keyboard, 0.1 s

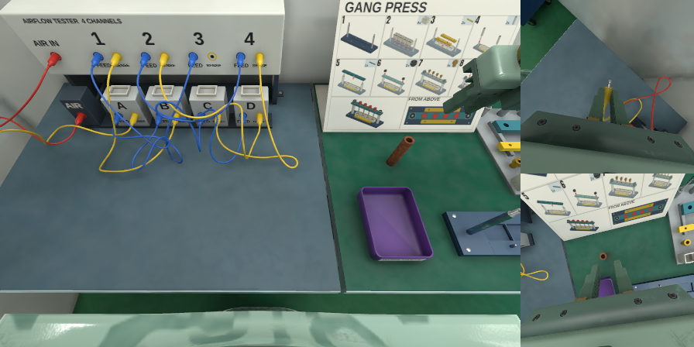R 340 298 312, 0 94 35, 100 0 0, 26. L -489 327 276, -30 94 -17, -48 1 88, 12. Base. Head 0 59. Camera 510, 0 86 51, 100 0 0

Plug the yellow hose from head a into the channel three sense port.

L> d14 w5 e4 x11
